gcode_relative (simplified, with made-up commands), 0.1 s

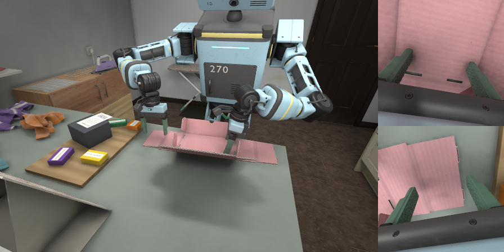R 494 -241 884, 8 6 -99, 9 -99 -6, 80. L 469 63 866, 2 -21 -98, -100 -8 0, 90. Base. Camera 1114 113 1305, -83 -27 -49, -31 95 -1

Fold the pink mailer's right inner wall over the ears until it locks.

T1 G91 G1 X0.5 Y0.4 Z-4.5
T2 G91 G1 X0.0 Y0.0 Z0.0 A0.0 B0.0 C0.0 S89.4
